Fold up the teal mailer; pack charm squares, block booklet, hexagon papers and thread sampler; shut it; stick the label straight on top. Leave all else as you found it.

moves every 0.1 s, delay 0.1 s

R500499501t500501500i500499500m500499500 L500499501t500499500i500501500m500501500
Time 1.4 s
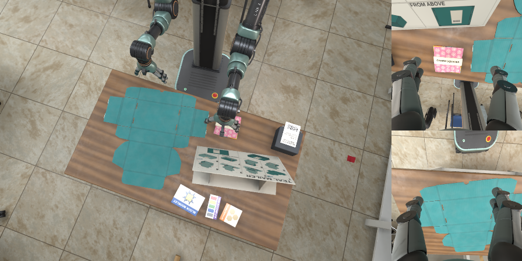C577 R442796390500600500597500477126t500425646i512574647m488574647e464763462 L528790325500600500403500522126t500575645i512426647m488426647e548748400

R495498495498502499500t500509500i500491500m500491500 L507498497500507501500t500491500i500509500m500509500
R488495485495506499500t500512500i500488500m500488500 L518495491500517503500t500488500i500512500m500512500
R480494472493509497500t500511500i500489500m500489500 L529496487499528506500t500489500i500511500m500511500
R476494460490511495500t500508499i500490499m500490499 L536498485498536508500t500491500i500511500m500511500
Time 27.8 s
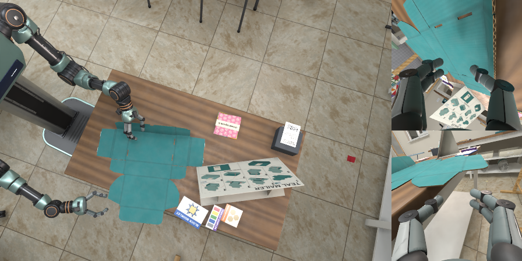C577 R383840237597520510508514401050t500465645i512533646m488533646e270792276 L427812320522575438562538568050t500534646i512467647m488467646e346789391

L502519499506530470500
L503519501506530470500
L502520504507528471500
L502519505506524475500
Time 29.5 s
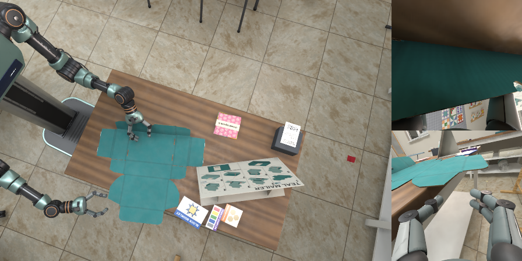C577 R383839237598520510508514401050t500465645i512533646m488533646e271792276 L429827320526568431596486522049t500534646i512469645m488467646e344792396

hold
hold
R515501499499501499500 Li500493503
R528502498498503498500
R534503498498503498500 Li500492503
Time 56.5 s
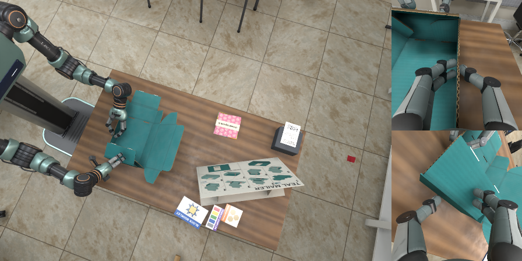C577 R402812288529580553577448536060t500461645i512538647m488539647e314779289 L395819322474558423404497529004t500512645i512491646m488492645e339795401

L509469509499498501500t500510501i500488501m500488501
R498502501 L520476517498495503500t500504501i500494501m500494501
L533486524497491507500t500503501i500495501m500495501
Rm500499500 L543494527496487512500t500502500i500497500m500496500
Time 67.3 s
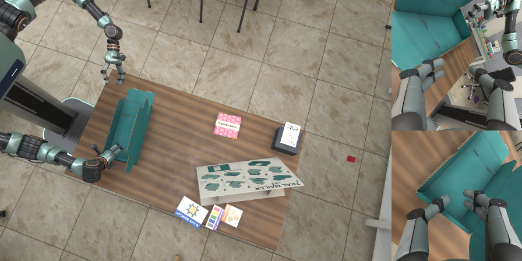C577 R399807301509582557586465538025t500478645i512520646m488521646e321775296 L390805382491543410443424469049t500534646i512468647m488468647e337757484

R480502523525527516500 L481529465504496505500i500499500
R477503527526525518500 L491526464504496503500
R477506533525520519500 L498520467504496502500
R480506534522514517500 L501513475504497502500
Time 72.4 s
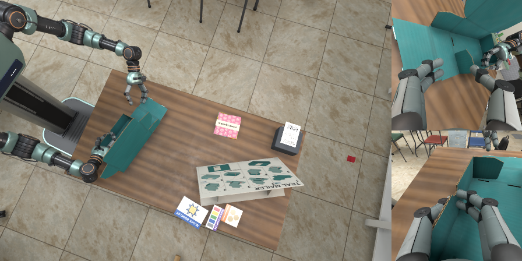C577 R389821320516551584599496483000t500490645i512507645m488505644e306787300 L428813363504551414431439460050t500534645i512467646m488467647e352786440

L527503497502501496500
L522503495501502497500
L516505492500503497500
L511507489499504497500
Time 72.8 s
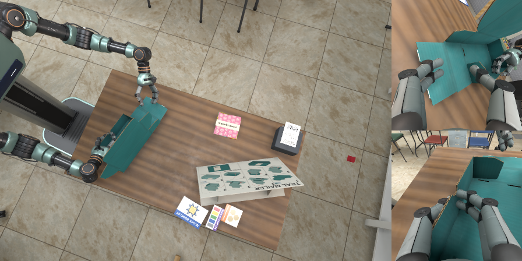C577 R389821320516551584599496483000t500490645i512507645m488505644e306787300 L439814362505553415427444461050t500534645i512467646m488467647e360784432

L506508486499504498500
L501509486499503498500
L492509487501499497500
L483508490504496496500
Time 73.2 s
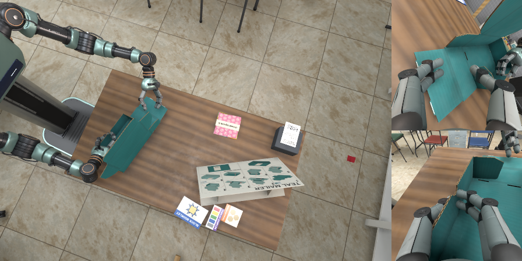C577 R389821320516551584599496483000t500490645i512507645m488505644e306787300 L440818356502551414423446466050t500534645i512467646m488467647e361784427

L472503497506494496500
L464499501506494497500
L461498495506495497500
L464498486505495497500
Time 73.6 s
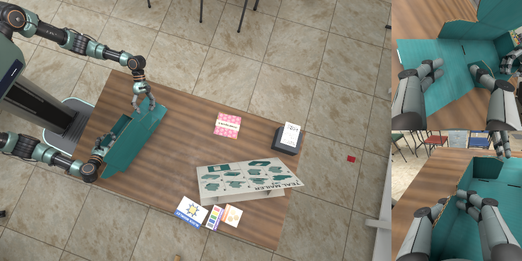C577 R389821320516551584599496483000t500490645i512507645m488505644e306787300 L428819354512558420424454455050t500534645i512467646m488467647e346792432

L470500476505495498500
L477502470504496498500
L486506465503497497500
L495509463503498497500
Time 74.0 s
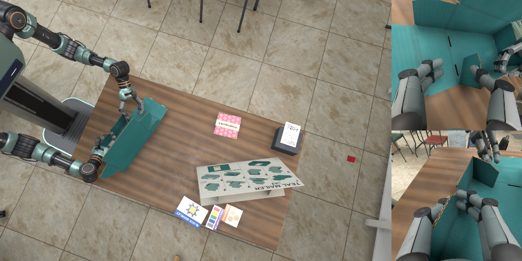C577 R389821320516551584599495483000t500490645i512507645m488505644e306787300 L416820344520563425425460447049t500533645i512467646m488467647e334797420

L505509464502498497500t500501501
L513506468501498496500
L512503480
L505501494500500498500
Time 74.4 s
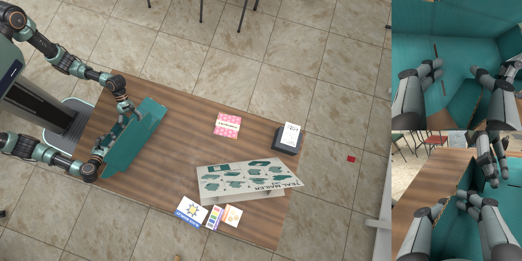C577 R389821320517551584599495483000t500490645i512507645m488505644e306787300 L419823329525563427425465444050t500534646i512467646m488467646e334797406

L495499511500500498500
L487497524500499497500
L488496534499499497500
L493494536498500497500
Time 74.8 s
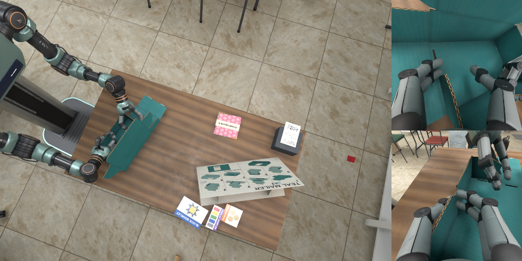C577 R389821321516551585599496484000t500490645i512507645m488504644e306787301 L417822335528562427424468443052t500535646i512467646m488464647e329798414

L500494535497500496500m500504499
L503494530497500497500m500506499
L503496518498500498500m500502500
hold
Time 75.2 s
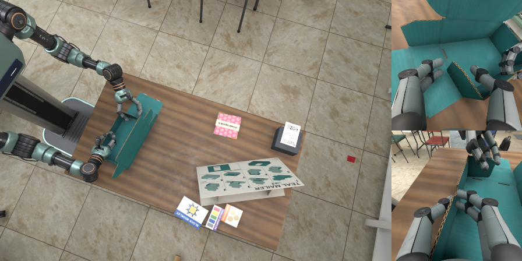C577 R389821321515551585599496485000t500491644i512507645m488503644e307787300 L417820349531558425422470445050t500535646i512467646m488467646e329798429

hold
hold
L501500500
L501499501t500495500i500503501m500504500
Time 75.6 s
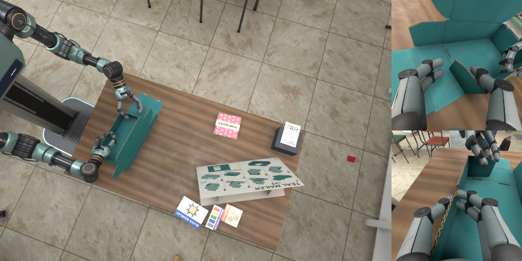C577 R389821321515550585599497485000t500491644i512507645m488503644e307787300 L417820349531558425422470445050t500535646i512467646m488467647e329797429

L502496504t500487500i500511501m500512500
L503493509501501499500t500487500m500512500
L504490514502501498500t500487500i500512500m500512500
L504486520502501497500t500495498i500503499m500503499
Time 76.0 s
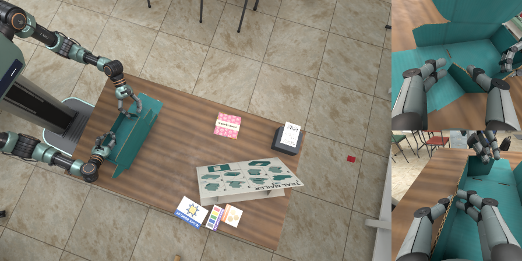C577 R389821321515550585599497485000t500491644i512507645m488503644e307787300 L418818352531558425421471445030t500524646i512476647m488477647e331796433

L503481530503503495500t500485494i500512496m500511496
L502476539504505492500t500474487i500520492m500520492
L497476541504508491500t500470484i500525490m500525490
L492479537505510491500t500508505i500497503m500496503
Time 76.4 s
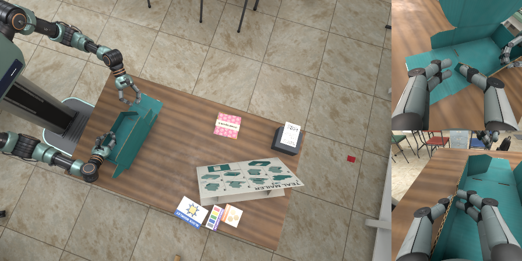C577 R389821321515550585599497485000t500491644i512507645m488503644e307787300 L419809365533559426417481448000t500504638i512491642m488492642e335787455

L489482535505511491500t500517509
L488489529506511490500m500489505
L488496523507511489500m500495502
L487500521507512488500
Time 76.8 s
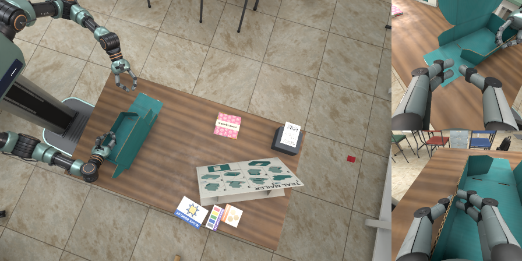C577 R389821321515550585599497485000t500491644i512507645m488503644e307787300 L414803379530561426408498461014t500516645i512485646m488485646e339765478

L487502520507512488500
R500503499500500504500 L491517516509510486500
R501495498502500507500 L497536510510508483500
R503488497504499509500 L499542500507504486500
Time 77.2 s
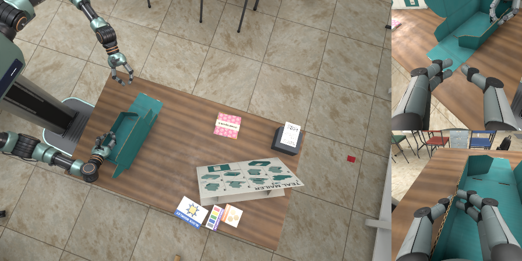C577 R389821321513550585599500484000t500491644i512507645m488504645e308786299 L410808387530563429405520477016t500517646i512484647m488484647e338757484

R504483497505499509500 L496535487503501494500
R503482497505499509500 L493529476500499501500
R504483496505500509500 L492525470499499504500
R506481495506500512500 L491521464497500505500
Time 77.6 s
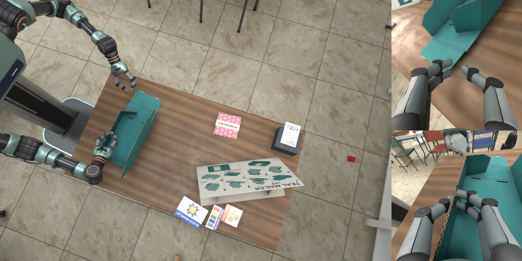C577 R391814320506546589598514486000t500491644i512507645m488504645e314781296 L409823381534563431406528479016t500517646i512484647m488484647e325781467

R507484496506500511500 L494515465494501505500
R503491498 L504509475489501502500
L513505485484501498500
R498498501500499500500 L518503491482500496500i500499500
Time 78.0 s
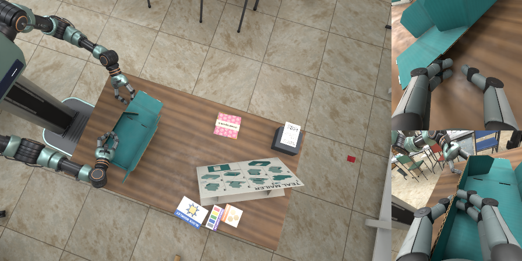C577 R393809318502541591595527486000t500491644i512507645m488504645e318777293 L409829368530556423405521478016t500517646i512485647m488484647e322791453

R498500501499499499500 L519503493483499496500
R496504501498499497500 L518503493485499497500
R494509502497499493500 L513502494489500498500t500501500i500498500m500498501
R491516504495499489500 L507500497495502499500i500498500m500497501
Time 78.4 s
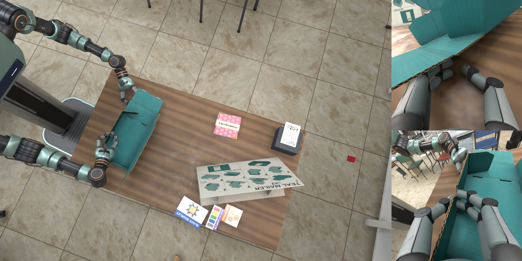C577 R392810319503542591596523486000t500491644i512507645m488504645e316779294 L416830365533535412406520472015t500517646i512484647m488485646e326793447

R489520504493500485500 L503497498500504501500t500503500i500495500m500494501
R489521504492500484500i500480490m500477487 L504493498502507501500t500503500i500495500m500493501
R491520504493499488500 L504490496503509500500t500505500i500493500m500493500
R494520502496499493500 L505487494505511496500i500494500m500497500
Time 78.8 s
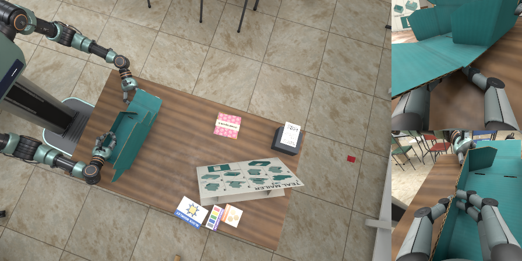C577 R389818320513549586599501485000t500491645i512506644m488504645e307786300 L418829364526534410404519479023t500520646i512480647m488480647e331792445

R496523501i500480490m500478488 L506485492506512492500t500505500i500492500m500496500
R498522499498500501500 L506484490507512489500t500504500i500495499m500498500
L505483488506513488500t500506500i500494499m500495500
R497520500 L504481486505514487500t500504500
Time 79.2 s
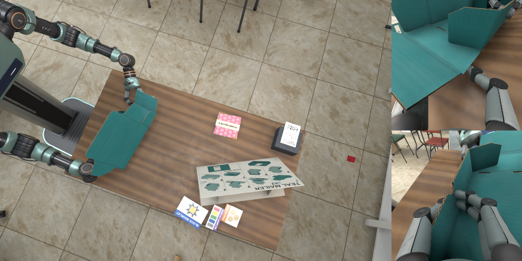C577 R389819321518550585598493484000t500488645i512504643m488505645e305788300 L420825362516540410405530497035t500525646i512471647m488476647e339792442

L504481483504515486500t500505500i500496499m500495500
L503482481503516485500
L501482479503517484500t500505500i500495500m500495500
R498520504 L501484478505518483500
